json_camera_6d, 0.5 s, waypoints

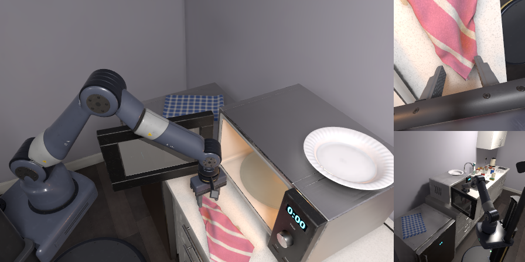R 38 238 973, 0 77 64, -90 28 -34, 52. Camera 1761, 0 -76 -65
{"arm": {"position": [0.038, 0.238, 0.973], "rotation": [0.445, 0.568, -0.693, -0.896, 0.285, -0.341], "gripper": 0.052}}

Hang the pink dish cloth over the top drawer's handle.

{"arm": {"position": [0.050, 0.233, 0.925], "rotation": [0.449, 0.321, -0.834, -0.883, 0.303, -0.359], "gripper": 0.093}}
